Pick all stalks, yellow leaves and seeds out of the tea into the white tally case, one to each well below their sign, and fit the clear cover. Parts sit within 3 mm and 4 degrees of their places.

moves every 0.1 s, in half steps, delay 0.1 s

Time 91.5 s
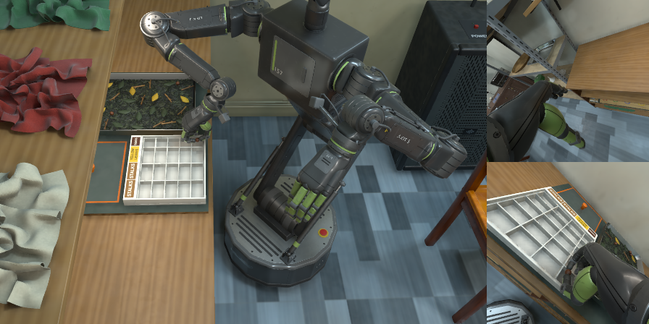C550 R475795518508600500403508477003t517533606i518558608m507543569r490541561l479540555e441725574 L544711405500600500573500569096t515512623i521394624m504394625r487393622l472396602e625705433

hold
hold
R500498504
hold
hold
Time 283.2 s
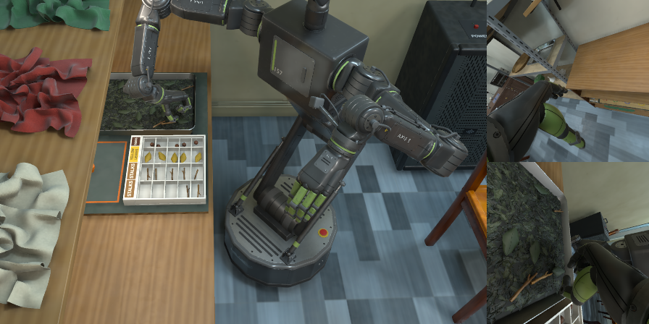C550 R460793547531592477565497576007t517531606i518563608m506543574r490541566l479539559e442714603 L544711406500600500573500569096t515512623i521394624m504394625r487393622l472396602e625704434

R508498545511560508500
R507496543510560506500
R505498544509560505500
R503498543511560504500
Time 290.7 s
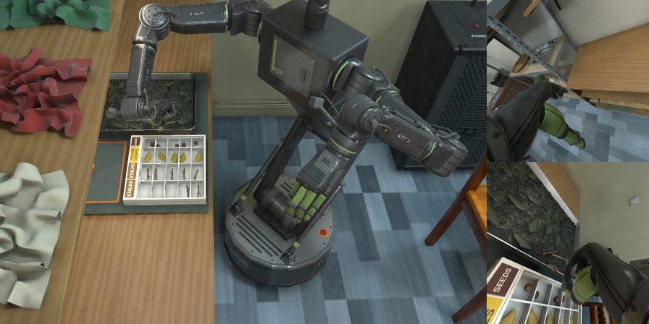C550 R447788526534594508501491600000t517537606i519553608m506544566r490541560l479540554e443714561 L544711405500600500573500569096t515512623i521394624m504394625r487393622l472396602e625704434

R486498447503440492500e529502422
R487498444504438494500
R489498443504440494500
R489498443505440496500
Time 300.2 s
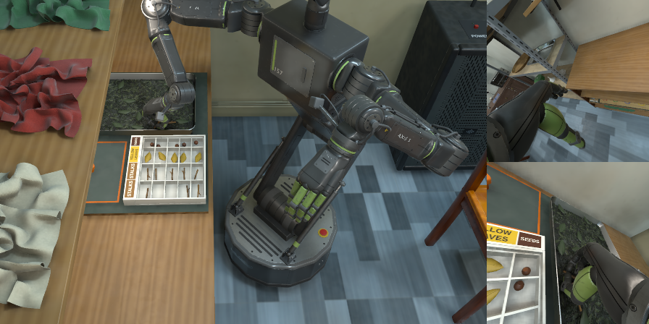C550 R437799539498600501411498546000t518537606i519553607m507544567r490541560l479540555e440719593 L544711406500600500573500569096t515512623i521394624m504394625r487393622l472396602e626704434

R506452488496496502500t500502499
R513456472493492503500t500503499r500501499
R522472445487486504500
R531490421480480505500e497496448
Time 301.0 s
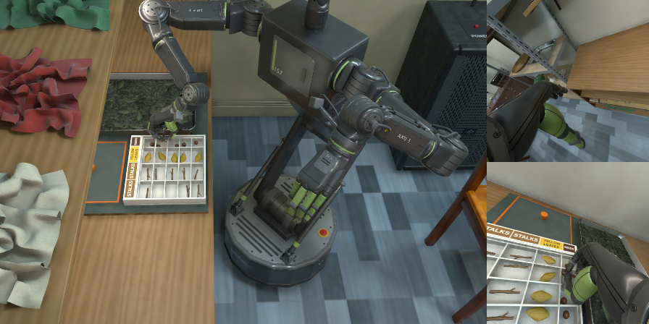C550 R449792508495597475402500521000t517537606i519553607m507544566r490542559l479541553e440718576 L544711405500600500573500569096t515512623i521394624m504394625r487393622l472396602e626704434

R539498400471472500500
R533498411475476499500
R523500436482482500500
R513500463487488500500
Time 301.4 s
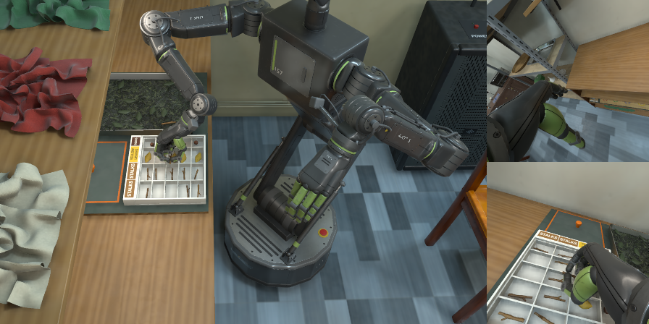C550 R456792488501591458400503503000t517537606i519553607m507544566r490542559l479541553e441721567 L545711405500600500573500569096t515512623i521394624m504394625r487393622l472396602e626704434

R507498483
hold
hold
hold
R498498492
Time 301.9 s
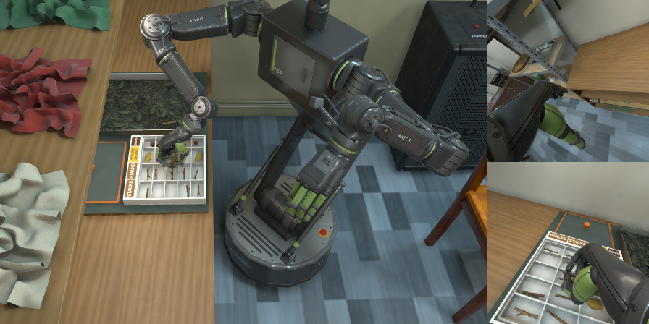C550 R457791486502589455400503501000t517537606i519553607m507544566r490542559l479541553e442722567 L545711406500600500573500569096t515512623i521394624m504394625r487393622l472396602e626704434

R499498480e505492478
R501498464e510496464
R502498453
R502498448
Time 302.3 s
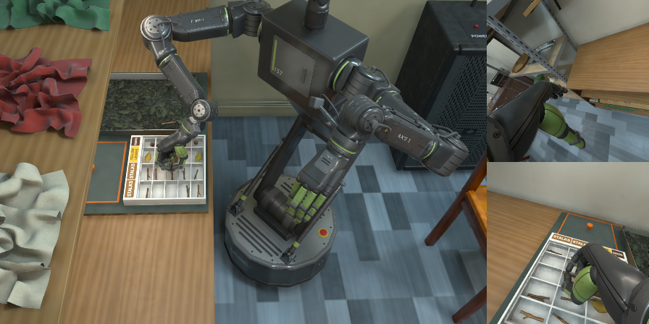C550 R457791480502589455400503501000t517537606i519553607m507544566r490542559l479541553e444722560 L545711405500600500573500569096t515512623i521394624m504394625r487393622l472396602e626704434

R501498451
R502498462
R501500475
R499512489
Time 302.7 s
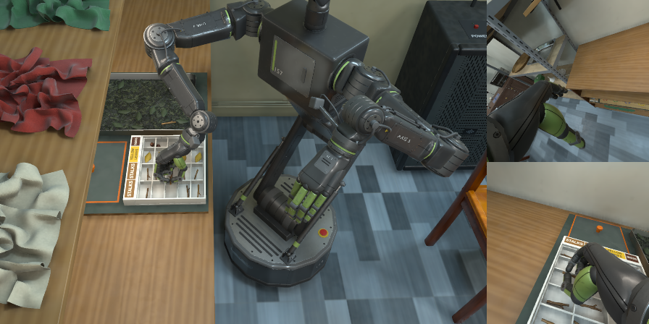C550 R458792469503589455400503501000t517537606i519553607m507544566r490542559l479541553e446722553 L545711405500600500573500569096t515512623i521394624m504394625r487393622l472396602e626704434

R500526500
R500536504
R499534503
R499520503
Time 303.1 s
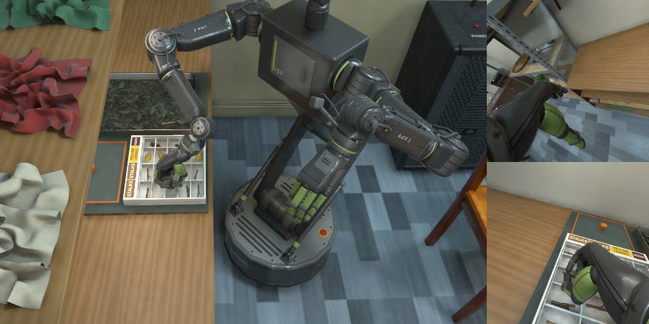C550 R457798468503589455400503501000t517537606i519553607m507544566r490542559l479541553e447727552 L545711405500600500573500569096t515512623i521394624m504394625r487393622l472396602e626704434

hold
hold
hold
Rt500502499i500499500
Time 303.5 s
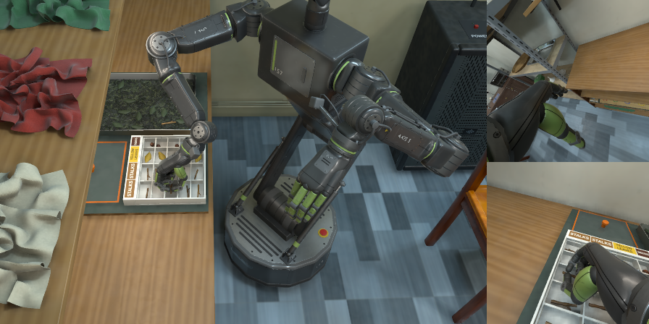C550 R457800468503589455400503501000t517537606i519553607m507544566r490542559l479541553e447727552 L545711405500600500573500569096t515512623i521394624m504394625r487393622l472396602e626704434

Rt500500499i500499500
Rt500498500i500502500
Rt500495500i499505499
Rt500494501i499509500m500500502r500500502l500499501
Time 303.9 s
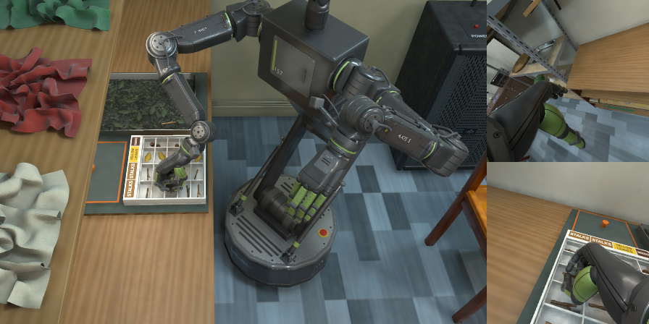C550 R457800468503589455400503501000t517535606i519555607m507544566r490542559l479541553e447727552 L545711405500600500573500569096t515512623i521394624m504394625r487393622l472396602e626704434

Rt500497500m500500505l500499504
Rt500499500l500499504
Ri500502500m500500505r500500502l501499504
Rm500500502
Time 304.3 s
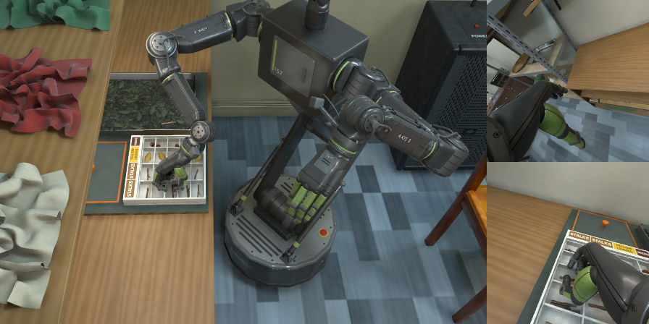C550 R457800468503589455400503501006t517532606i518562608m507543572r490542562l479539558e447727552 L545711405500600500573500569096t515512623i521394624m504394625r487393622l472396602e626704434

Rm500500502r500500502l500500502
R501496502r500500502l500500501
R501492502m499500502r500500502
R501486502
R499482503r500499501
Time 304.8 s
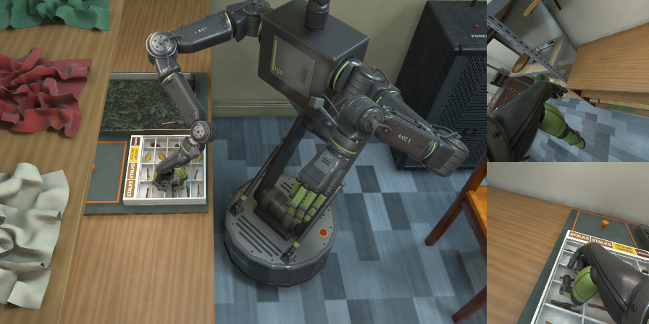C550 R458799468503589455400503501006t517532606i518563608m506543574r490541564l479539559e447727552 L545711405500600500573500569096t515512623i521394624m504394625r487393622l472396602e626704434

R500478504r500499501
R500472504r500499501
R501468502
R501466502r500500501
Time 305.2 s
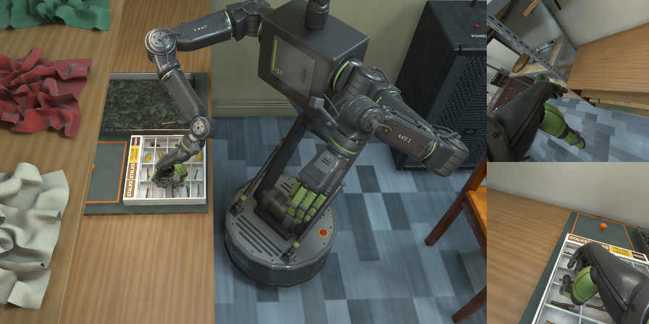C550 R457794469502589455400503501006t517532606i518563608m506543574r490540565l479539559e447723552 L545711405500600500573500569096t515512623i521394624m504394625r487393622l472396602e626704434

R501472502
hold
R499496503
hold
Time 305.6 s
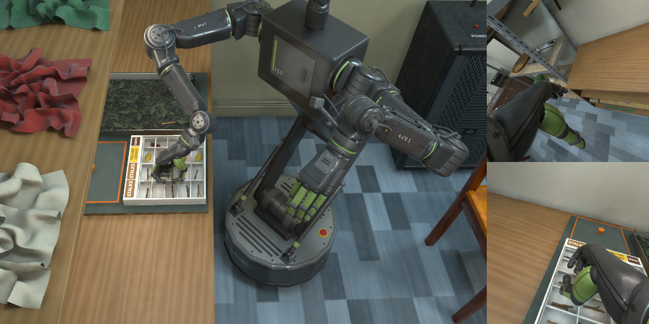C550 R457790468503589455400503501006t517532606i518563608m506543574r490540566l479539559e446722553 L545711405500600500573500569096t515512623i521394624m504394625r487393622l472396602e626704434

hold
Rt504502501i499503503m500500501
Rt524513502i498522510m500501515r500499505l500500501
Rt541530495i501552507m498531546r498509534l500499513
Rt542546482i505566492m498583542r494551553l492521540
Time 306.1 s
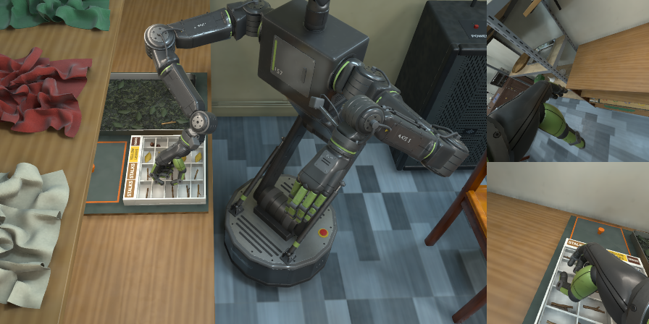C550 R457790468503589455400503501014t551551607i517601619m504557611r490542590l479538568e446722553 L545711405500600500573500569096t515512623i521394624m504394625r487393622l472396602e626704434

Rt522552471i508550484m499600512r493595530l483564537
Rt496545471i508524486m501573484r495587500l481577513
Rt487528481i505509492r499549482l488560485
Rt491511493i503503498m500506495r500513491l497525484
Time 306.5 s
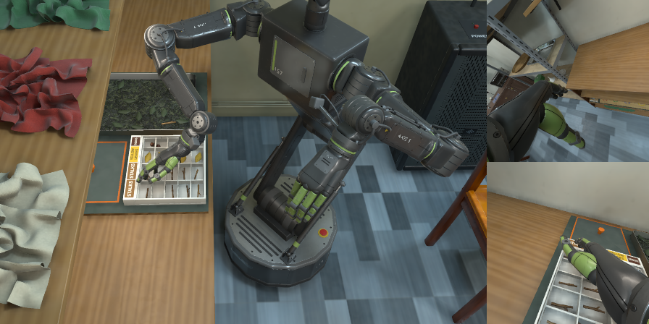C550 R457790468503589455400503501027t560601576i526638602m504647608r483636606l460614594e446722553 L544711405500600500573500569096t515512623i521394624m504394625r487393622l472396602e626704434

Rt497498504i502494506m500475515r500493505l499506494
Rt495489513i502486512m500420513r503446517l502483511
Rt487482517i502475517m501398472r506406490l511438512
Rt479480514m501426444r506416449l518420479
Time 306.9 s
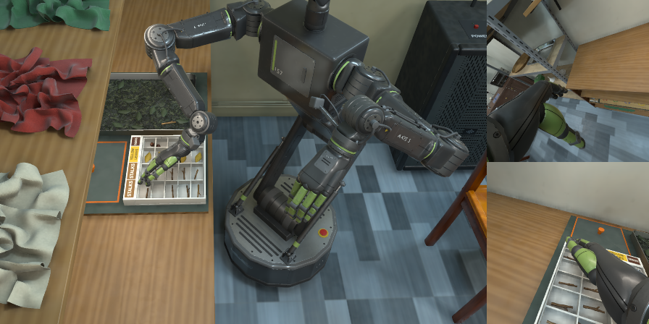C550 R457790468503589455400503501000t551592588i528625614m505566618r487579620l464595602e446722553 L545711405500600500573500569096t515512623i521394624m504394625r487393622l472396602e626704434

Rt483487506m501473450r504457443l513443456
Rt489493502i500493503m500497479l509481458
Rt497497501m500500493l503499484
Rm500501495r500501494l501501495
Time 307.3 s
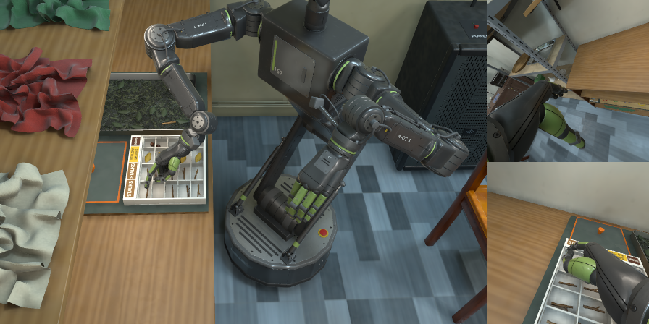C550 R457790468503589455400503501000t533580594i529611621m505539568r491536563l478537557e446722553 L545711405500600500573500569096t515512623i521394624m504394625r487393622l472396602e626704434

R501496511500502500500t500498500l500500497
R504492527504506498500t500499500
R508488549508512498500
R512488576513518496500
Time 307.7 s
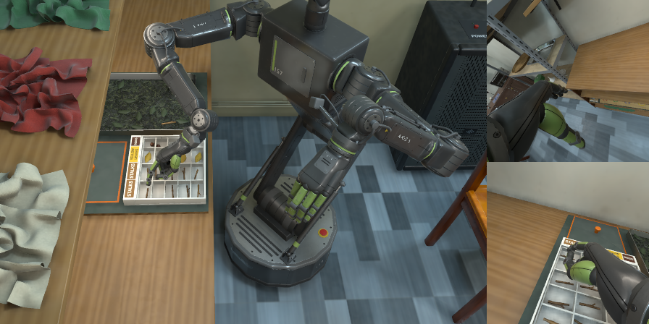C550 R458789474501591458400504506000t533578594i529610621m505540564r490537559l478537555e445721555 L544711405500600500573500569096t515512623i521394624m504394625r487393622l472396602e626704434

R514492600518524491500
R515494615520528491500e488488535
R514496622522530490500e488488539
R512500623523530487500
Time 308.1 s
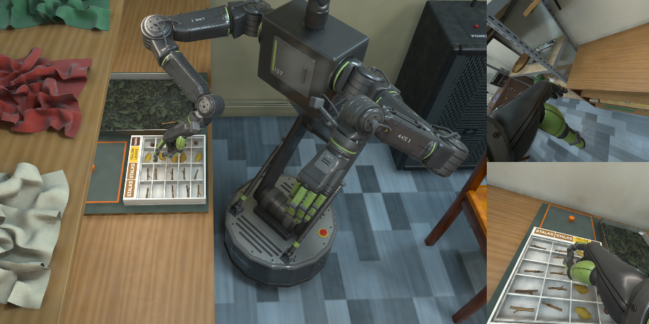C550 R461788497500596471404508526000t533578595i529610621m505540564r490537558l478537555e442718563 L545711406500600500573500569096t515512623i521394624m504394625r487393622l472396602e625704434

R511500625522532485500
R511500625522530485500e490482558 Le500500500
R509500620519528484500e491476560 Le500502500
R508502609517528485500e492490568
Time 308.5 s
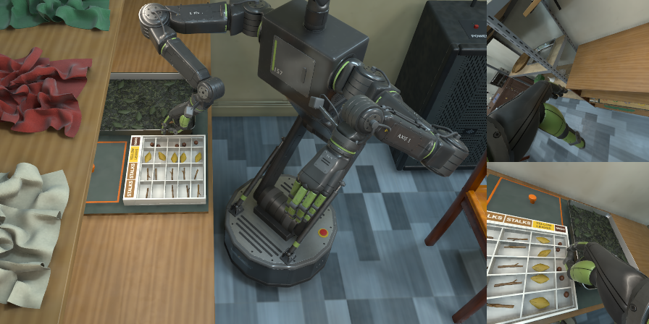C550 R463788524505599485413512548000t533578595i529610621m505540564r490537558l478537555e440715576 L544711405500600500573500569096t515512623i521394624m504394625r487393622l472396602e626704434

R507506590514522487500e497502559
R503508563511514490500
R502506537506508495500
hold
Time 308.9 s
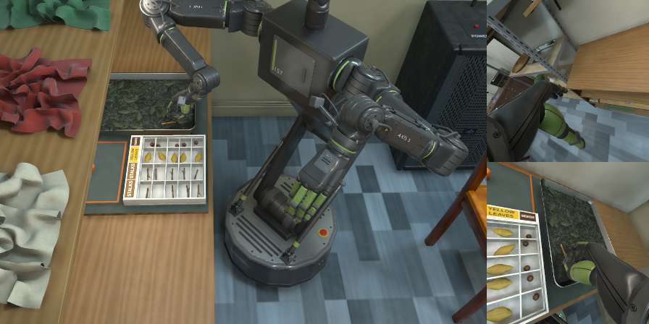C550 R464789538511599491420514559000t533578595i529610621m505540564r490537558l478537555e439716586 L544711406500600500573500569096t515512623i521394624m504394625r487393622l472396602e625704434

hold
hold
hold
hold
R504510494
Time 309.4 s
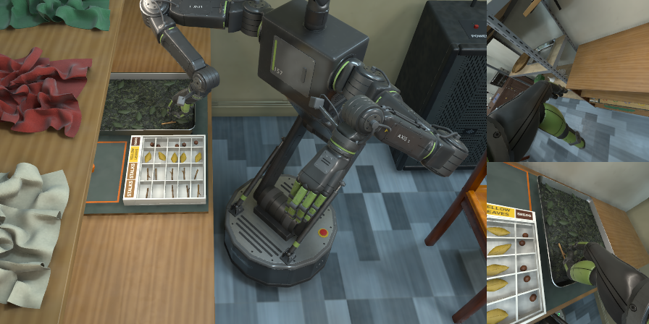C550 R465789539511599492420514559000t533578595i529610621m505540564r490537558l478537555e439716586 L544711405500600500573500569096t515512623i521394624m504394625r487393622l472396602e625704434

R507522486
R509526482
R507524483
R495514498
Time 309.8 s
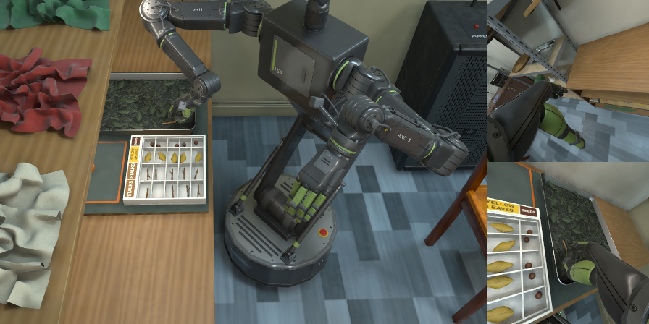C550 R466794535511599492420514559000t533578595i529610621m505540564r490537558l478537555e440719580 L544711405500600500573500569096t515512623i521394624m504394625r487393622l472396602e625704434

R484504517499502498500
R479498526
R478498524
R487496515
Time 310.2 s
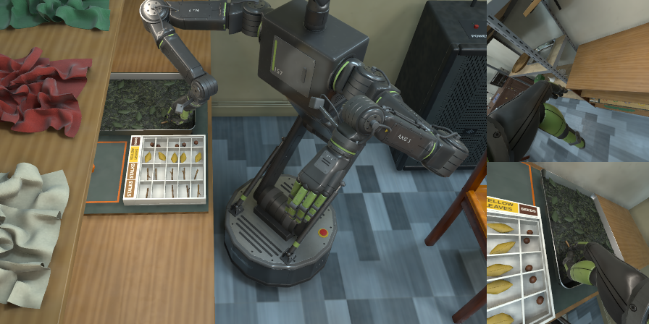C550 R462795538512599491421514560000t533578595i529610621m505540564r490537558l478537555e439719587 L544711406500600500573500569096t515512623i521394624m504394625r487393622l472396602e625704434

R496492506
R500480500
R500474500
R501482502
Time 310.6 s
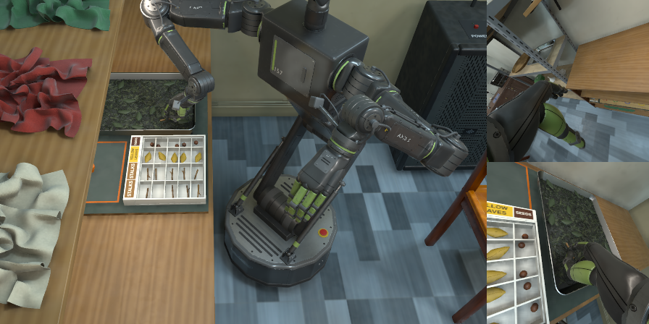C550 R461793539511599491421514559000t533578595i529610621m505540564r490537558l478537554e439717589 L544711405500600500573500569096t515512623i521394624m504394625r487393622l472396602e625704434

hold
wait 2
R501498502
hold
R501496502
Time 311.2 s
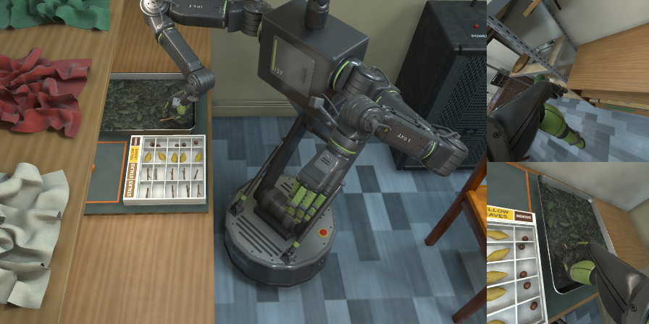C550 R461791539511599492421514560000t533578595i529610621m505540564r490537558l478537555e439717589 L544711405500600500573500569096t515512623i521394624m504394625r487393622l472396602e625704434

R501494502
R499492503
R499492503
R501492502
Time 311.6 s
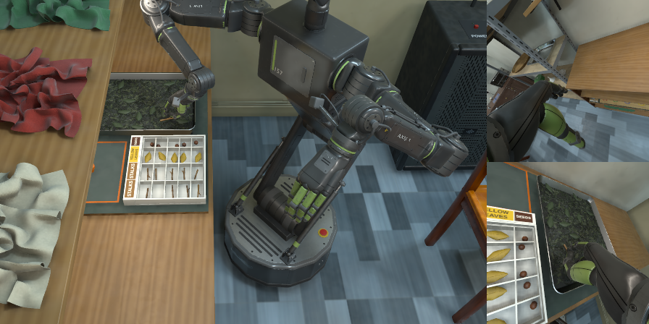C550 R461790539511599492421514560000t533578595i529610621m505540564r490537558l478537555e439716589 L544711405500600500573500569096t515512623i521394624m504394625r487393622l472396602e625704434

hold
hold
hold
Rt499498502i499500500
Rt499484516i496499501m500500502r500501501
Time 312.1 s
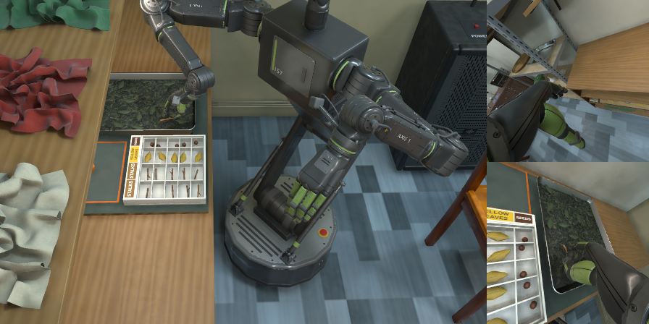C550 R461790539511599491421514559000t533578595i529610621m505540564r490537558l478537555e439716589 L544711405500600500573500569096t515512623i521394624m504394625r487393622l472396602e625704434

Rt494457529i491498502m501501505r500501503l501500501
Rt489432528i491496503m501501506r500501504l501501503
Rt486429513i492496502m501502507r500502506
Rt488450500i495497501m500502505l500501504
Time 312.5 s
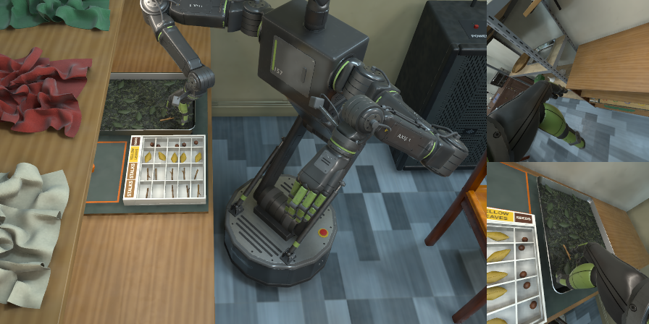C550 R461790539511599491421514560046t523513628i518607624m506541571r490539563l479538557e439716589 L544711405500600500573500569096t515512623i521394624m504394625r487393622l472396602e625704434

Rt492475495i497499500m500502504
hold
hold
R474510519506498508500t500514501i500490501l501501500
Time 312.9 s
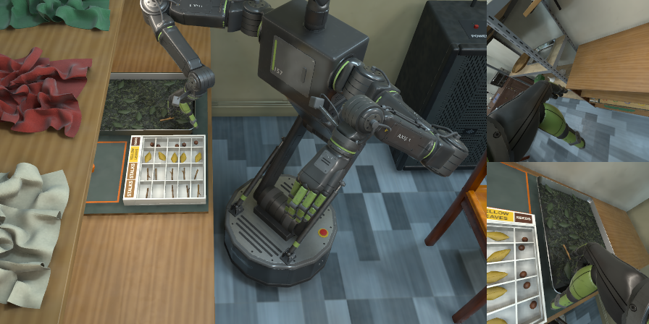C550 R461790539511599491421514559070t515489623i515604624m506543574r490540566l478538560e439716589 L544711405500600500573500569096t515512623i521394624m504394625r487393622l472396602e625704434

R448522536511494515500t500517499i499488501
R438528543513494518500t500515496i499488499
R442526541510496517500t500511488i500489490
R464516526507496510500t501511485i501487483
